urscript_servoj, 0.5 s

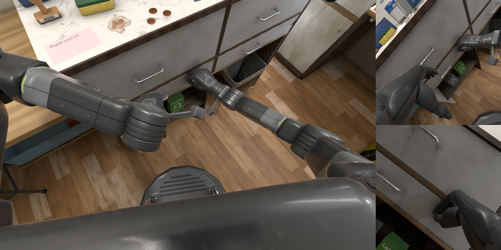R joints 35 33 -57 74 -158 -14 -160, 581 -96 624, 54 45 -71, 55 45 70, 0, tips 15 41 124, 22 51 125, 4 48 124, -12 48 120, -28 53 109. L joints 90 20 -104 136 41 -104 121, 346 37 780, 0 0 -100, -100 -9 0, 96, tips 15 12 123, 21 -106 124, 4 -106 126, -13 -107 122, -28 -104 102. Torso joints 190. Base. Head -8 60. Camera 130 -10 1246, 36 -7 -93, -14 -99 2
servoj([0.6169, 0.5725, -0.9912, 1.2905, -2.7615, -0.2428, -2.7880]) # right
rq_move(255) # right
set_thumb([0.015, 0.041, 0.124]) # right
set_index([0.022, 0.051, 0.125]) # right
set_middle([0.004, 0.048, 0.124]) # right
set_ring([-0.012, 0.048, 0.120]) # right
set_little([-0.028, 0.053, 0.109]) # right
servoj([1.5790, 0.3506, -1.8127, 2.3792, 0.7171, -1.8224, 2.1057]) # left
rq_move(0) # left
set_thumb([0.015, 0.012, 0.123]) # left
set_index([0.021, -0.106, 0.124]) # left
set_middle([0.004, -0.106, 0.126]) # left
set_ring([-0.013, -0.107, 0.122]) # left
set_little([-0.028, -0.104, 0.102]) # left
set_torso([0.190])
set_base([0.000, 0.000, 0.0000])
set_head([-0.1399, 1.0471])

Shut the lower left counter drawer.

servoj([0.5965, 0.5947, -0.9810, 1.3284, -2.7556, -0.2278, -2.7888]) # right
rq_move(71) # right
set_thumb([0.015, -0.003, 0.126]) # right
set_index([0.023, 0.096, 0.128]) # right
set_middle([0.003, 0.096, 0.128]) # right
set_ring([-0.014, 0.094, 0.125]) # right
set_little([-0.030, 0.095, 0.108]) # right
servoj([1.5790, 0.3516, -1.8129, 2.3794, 0.7166, -1.8215, 2.1053]) # left
set_thumb([0.015, 0.012, 0.124]) # left
set_index([0.021, -0.106, 0.125]) # left
set_little([-0.027, -0.104, 0.103]) # left
set_base([0.000, 0.000, -0.0008])
